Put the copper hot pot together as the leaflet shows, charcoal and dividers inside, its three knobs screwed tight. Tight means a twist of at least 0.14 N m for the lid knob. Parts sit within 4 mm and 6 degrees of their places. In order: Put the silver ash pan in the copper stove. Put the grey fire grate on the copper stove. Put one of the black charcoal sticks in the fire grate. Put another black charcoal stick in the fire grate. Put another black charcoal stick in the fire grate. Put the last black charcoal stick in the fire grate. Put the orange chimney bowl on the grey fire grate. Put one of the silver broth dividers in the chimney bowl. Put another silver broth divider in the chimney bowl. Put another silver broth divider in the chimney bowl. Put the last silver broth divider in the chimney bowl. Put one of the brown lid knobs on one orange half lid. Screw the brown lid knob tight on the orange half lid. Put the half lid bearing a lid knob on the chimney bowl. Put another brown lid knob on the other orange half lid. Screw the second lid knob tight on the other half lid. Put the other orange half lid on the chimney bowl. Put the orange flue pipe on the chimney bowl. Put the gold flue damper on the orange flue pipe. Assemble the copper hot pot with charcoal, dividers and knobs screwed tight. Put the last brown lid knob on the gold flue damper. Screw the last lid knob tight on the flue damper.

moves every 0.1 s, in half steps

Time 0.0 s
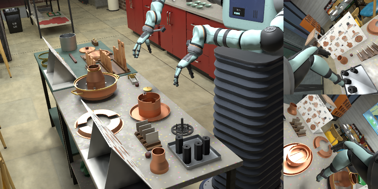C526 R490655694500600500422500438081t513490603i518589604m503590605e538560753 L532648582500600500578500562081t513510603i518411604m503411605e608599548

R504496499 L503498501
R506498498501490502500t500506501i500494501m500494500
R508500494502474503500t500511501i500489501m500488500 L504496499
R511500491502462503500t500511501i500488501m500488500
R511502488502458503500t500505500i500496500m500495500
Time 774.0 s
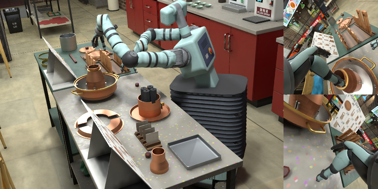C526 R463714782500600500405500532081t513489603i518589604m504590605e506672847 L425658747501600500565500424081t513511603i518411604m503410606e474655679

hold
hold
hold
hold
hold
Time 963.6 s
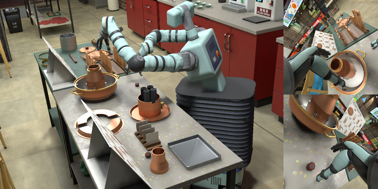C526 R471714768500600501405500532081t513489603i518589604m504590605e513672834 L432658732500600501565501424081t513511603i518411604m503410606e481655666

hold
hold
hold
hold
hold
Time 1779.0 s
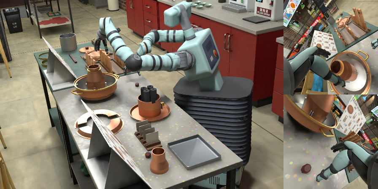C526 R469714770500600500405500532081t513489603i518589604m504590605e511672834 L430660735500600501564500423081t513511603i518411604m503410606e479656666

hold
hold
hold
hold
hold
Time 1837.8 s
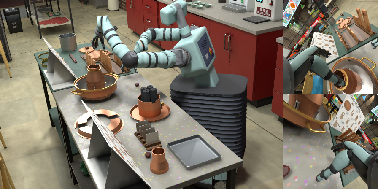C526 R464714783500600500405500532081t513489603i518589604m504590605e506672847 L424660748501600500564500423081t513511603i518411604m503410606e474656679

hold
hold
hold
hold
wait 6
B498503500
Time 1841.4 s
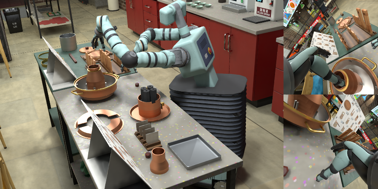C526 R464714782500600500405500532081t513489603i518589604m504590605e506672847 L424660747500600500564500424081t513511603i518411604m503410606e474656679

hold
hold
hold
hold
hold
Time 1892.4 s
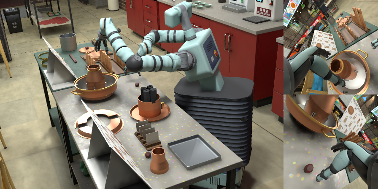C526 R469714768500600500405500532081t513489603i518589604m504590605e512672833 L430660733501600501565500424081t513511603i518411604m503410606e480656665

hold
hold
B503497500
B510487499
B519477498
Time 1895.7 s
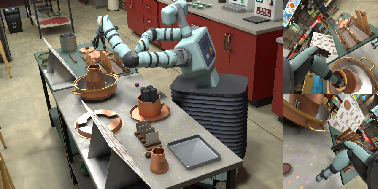C526 R465714782500600499406501533081t513489603i518589604m504590605e508672846 L426661748501600500564499423081t513511603i518411604m503410606e475656678

B479527500
B479526500
B486517500
hold
hold
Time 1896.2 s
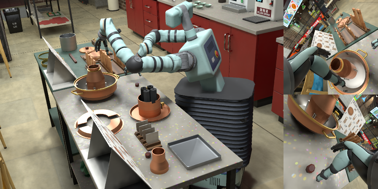C526 R470714767500600501406500533081t513489603i518589604m504590605e512672834 L430660732500600501564501423081t513511603i518411604m503410606e479656665

hold
hold
hold
hold
hold
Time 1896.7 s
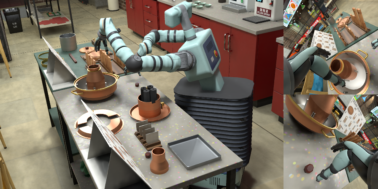C526 R469714768500600500405500533081t513489603i518589604m504590605e512672833 L430660733500600501564500423081t513511603i518411604m503410606e479656665

hold
hold
hold
hold
hold
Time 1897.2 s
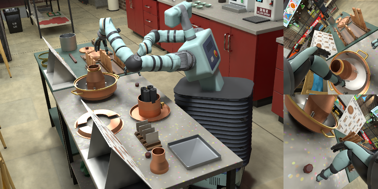C526 R469714769500600500406500533081t513489603i518589604m504590605e512672833 L430660734501600501564500423081t513511603i518411604m503410606e479656665

hold
B504496500
B512487501
B521479502
B525476502
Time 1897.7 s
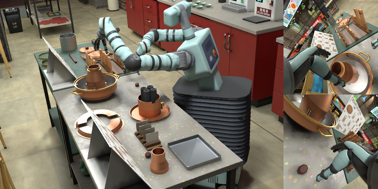C526 R467714775500600500405500532081t513489603i518589604m504590605e509672840 L427660739500600501564501423081t513511603i518411604m503410606e476656672

B520479501
B510489500
hold
hold
hold
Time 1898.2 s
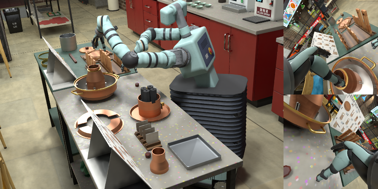C526 R464713781500600500405500532081t513489603i518589604m504590605e506671847 L425660746500600501564501424081t513511603i518411604m503410606e474656678

hold
hold
hold
hold
hold
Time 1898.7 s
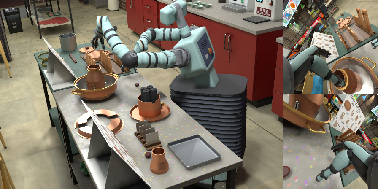C526 R464714782500600500405500532081t513489603i518589604m504590605e506672847 L424660747501600501564500424081t513511603i518411604m503410606e474656679

hold
hold
hold
hold
hold
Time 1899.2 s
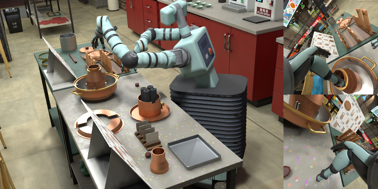C526 R464714782500600500405500532081t513489603i518589604m504590605e506672847 L424660747501600501564500424081t513511603i518411604m503410606e474656679

hold
hold
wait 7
B499501500
B491508500
B481519501
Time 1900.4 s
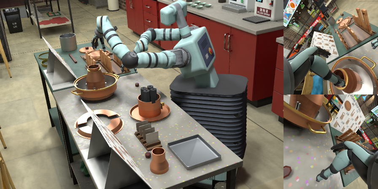C526 R464714782500600500405500532081t513489603i518589604m504590605e507672845 L424660747501600500564500424081t513511603i518411604m503410606e475656676

B475525501
B477523501
B485514500
hold
hold
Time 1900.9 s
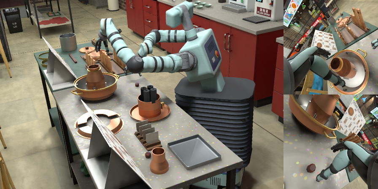C526 R470714767500600501405500532081t513489603i518589604m504590605e512672833 L431660731500600501565501424081t513511603i518411604m503410606e479656665

hold
hold
hold
hold
hold
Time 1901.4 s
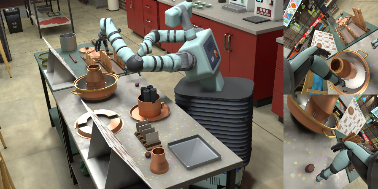C526 R470714767500600500405500532081t513489603i518589604m504590605e512672833 L430660732500600501565500424081t513511603i518411604m503410606e480656664

hold
hold
hold
hold
hold
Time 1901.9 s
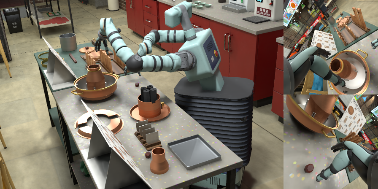C526 R470714768500600500405500532081t513489603i518589604m504590605e512672833 L430660733501600501565500424081t513511603i518411604m503410606e480656664

B501499500
B507493500
B517484500
B524476500
B525475500
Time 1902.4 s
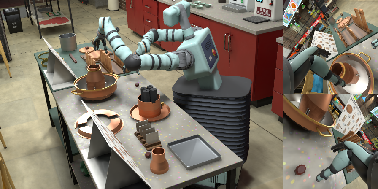C526 R466714776500600500405500532081t513489603i518589604m504590605e508672842 L427660741501600501565500424081t513511603i518411604m503410606e476656674

B519481500
B509491500
hold
hold
hold
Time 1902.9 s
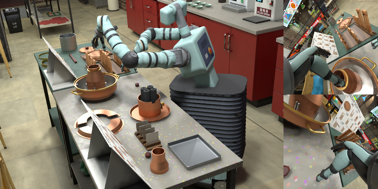C526 R464713782500600500405500532081t513489603i518589604m504590605e505672848 L425660747500600501565501424081t513511603i518411604m503410606e474656679

hold
hold
hold
hold
hold
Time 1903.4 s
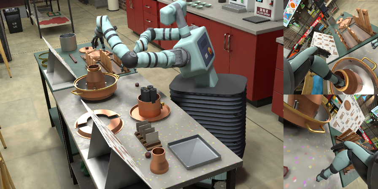C526 R463714783500600500405500532081t513489603i518589604m504590605e505672848 L424660748501600501565500424081t513511603i518411604m503410606e474656679

hold
hold
hold
hold
hold
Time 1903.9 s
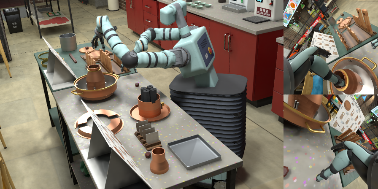C526 R463714783500600500405500532081t513489603i518589604m504590605e505672848 L424660748501600501565500424081t513511603i518411604m503410606e474656679

hold
hold
hold
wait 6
B499501500
B493506500
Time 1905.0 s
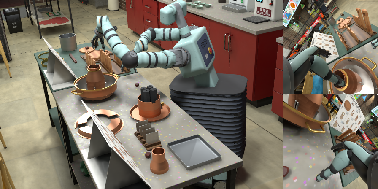C526 R463714783500600500405500532081t513489603i518589604m504590605e506672848 L424660748501600500565500424081t513511603i518411604m503410606e474656679

B483516500
B474524500
B472525500
B478520500
B489510500
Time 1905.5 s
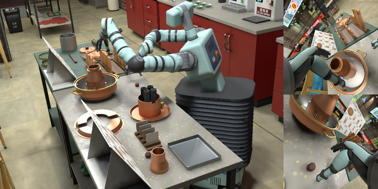C526 R472713766500600501405499532081t513489603i518589604m504590605e512672833 L432660730500600501565501424081t513511603i518411604m503410606e481656664

hold
hold
hold
hold
hold
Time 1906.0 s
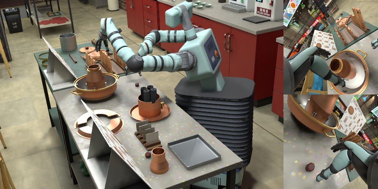C526 R471714767500600500405500532081t513489603i518589604m504590605e513672832 L431660732500600501565500424081t513511603i518411604m503410606e481656664

hold
hold
hold
hold
hold
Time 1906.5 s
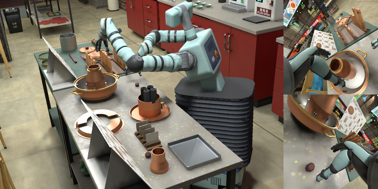C526 R471714768500600500405500532081t513489603i518589604m504590605e513672832 L431660733501600501565500424081t513511603i518411604m503410606e481656664

hold
hold
hold
hold
B504496500
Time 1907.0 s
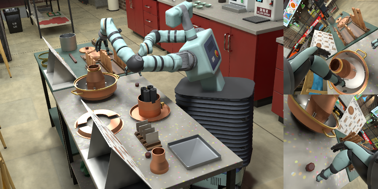C526 R471714768500600500405500532081t513489603i518589604m504590605e513672832 L431660733501600501565500424081t513511603i518411604m503410606e481656664

B514486500
B524477500
B527475500
B522479499
B512488499
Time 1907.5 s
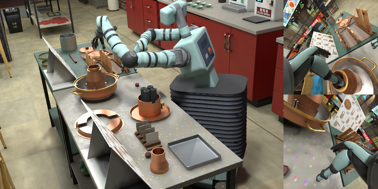C526 R464715784501600499405501532081t513489603i518589604m504590605e507672847 L424661749501600500564499423081t513511603i518411604m503410606e474656678

hold
hold
hold
hold
hold
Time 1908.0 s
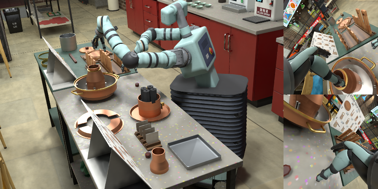C526 R464714783500600500405500532081t513489603i518589604m504590605e506672848 L424660748501600501564500424081t513511603i518411604m503410606e474656679

hold
hold
hold
hold
hold
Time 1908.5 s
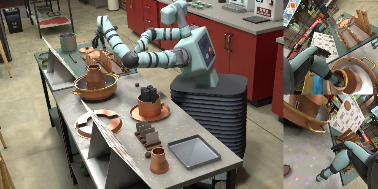C526 R464714783500600500405500532081t513489603i518589604m504590605e506672848 L425660748500600501564500424081t513511603i518411604m503410606e474656679

hold
hold
hold
hold
hold
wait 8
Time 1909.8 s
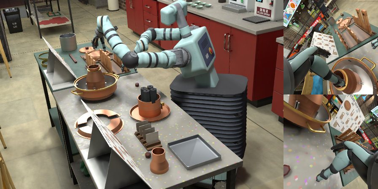C526 R464714783500600500405500532081t513489603i518589604m504590605e506672848 L425660748501600501564500424081t513511603i518411604m503410606e474656679

B494506501
B485517501
B478525502
B477526502
B482520502
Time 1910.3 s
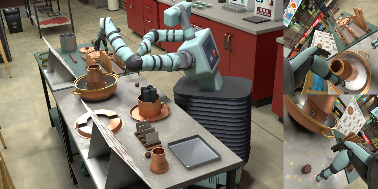C526 R469713767500600501405500532081t513489603i518589604m504590605e510672835 L430660732500600501565501424081t513511603i518411604m503410606e479656666

hold
hold
hold
hold
hold
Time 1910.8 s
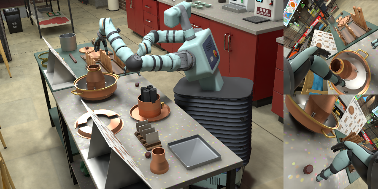C526 R469714768500600500405500532081t513489603i518589604m504590605e511672833 L429660733501600500565500424081t513511603i518411604m503410606e480656664

hold
hold
hold
hold
hold
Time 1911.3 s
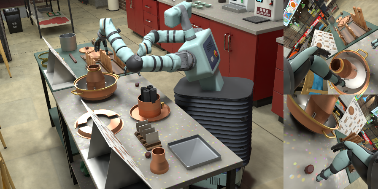C526 R469714768500600500405500532081t513489603i518589604m504590605e511672833 L430660732501600500565500424081t513511603i518411604m503410606e480656664

hold
hold
hold
B503496500
B512486499
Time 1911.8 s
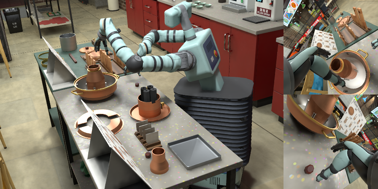C526 R469714768500600500405500532081t513489603i518589604m504590605e511672833 L430660733500600501565501424081t513511603i518411604m503410606e480656665

B521477498
B523474498
B518479498
R506494494 B509490499
hold
